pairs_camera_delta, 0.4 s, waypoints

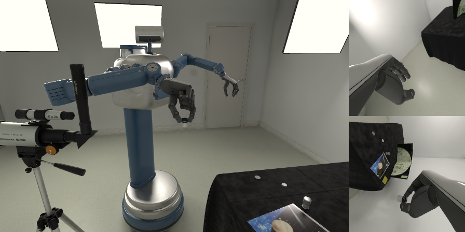R 43 10 775, 8 84 -54, 100 -4 9, 10, tips 22 45 176, 22 88 178, 9 64 89, -14 60 80, -31 59 72. L 541 -207 1784, 1 95 31, -99 -3 13, 40, tips 21 -36 177, 30 -97 178, 6 -97 178, -17 -98 173, -39 -101 155. Camera 765, -1 -95 -32

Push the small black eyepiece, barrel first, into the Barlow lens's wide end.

R: position x=-99 y=-82 z=-92 rotation rx=-0.3 ry=+9.0 rz=+3.2 grip=-10 thumb thumb_x=+1 thumb_y=+9 thumb_z=-3 index index_x=+1 index_y=-9 index_z=-3 middle middle_x=+0 middle_y=+0 middle_z=+0 ring ring_x=+0 ring_y=+0 ring_z=+0 little little_x=+1 little_y=+0 little_z=+0 | L: position x=+0 y=+0 z=+0 rotation rx=+0.1 ry=+0.0 rz=+0.0 grip=+1 thumb thumb_x=+0 thumb_y=+0 thumb_z=+0 index index_x=+0 index_y=+0 index_z=+0 middle middle_x=+0 middle_y=+1 middle_z=+0 little little_x=+0 little_y=+1 little_z=+0
